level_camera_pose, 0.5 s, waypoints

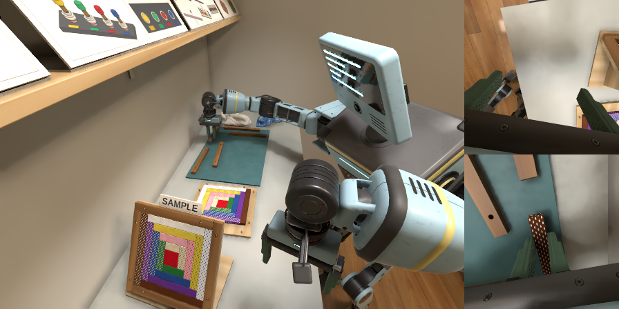R -133 621 1143, 0 100 0, -98 0 20, 19. L 110 440 256, 0 100 1, -86 0 51, 110. Base. Camera 666, -2 55 84, 100 3 0
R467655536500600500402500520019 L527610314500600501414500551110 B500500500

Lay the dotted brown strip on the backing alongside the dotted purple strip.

R471644516500600500400500496013 L528610314
